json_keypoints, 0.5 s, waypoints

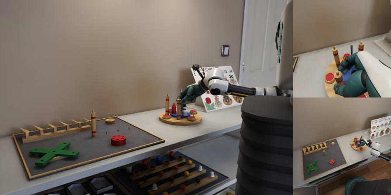R 473 -397 940, 59 32 -74, 47 -88 0, 32, tips 15 23 124, 24 70 125, 6 70 125, -9 40 66, -21 39 60. Base. Camera 127 765 1205, 41 -89 -20, -91 -42 0
{"arm": {"points": [401.5, -435.7, 1028.8, 460.3, -374.5, 940.1, 484.8, -420.4, 939.9], "thumb": [15.1, 23.0, 124.0], "index": [23.5, 70.3, 125.4], "middle": [6.1, 69.7, 124.9], "ring": [-9.4, 40.1, 65.7], "little": [-20.9, 39.1, 59.6]}, "base": [0.0, 0.0, 0.000]}

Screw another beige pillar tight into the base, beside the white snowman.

{"arm": {"points": [404.8, -431.9, 1031.4, 465.2, -375.1, 942.0, 485.4, -412.8, 942.0], "thumb": [15.1, 28.5, 123.5], "index": [23.5, 65.8, 124.9], "middle": [6.1, 66.2, 124.4], "little": [-20.7, 39.1, 59.8]}, "base": [0.1, -0.1, 0.001]}
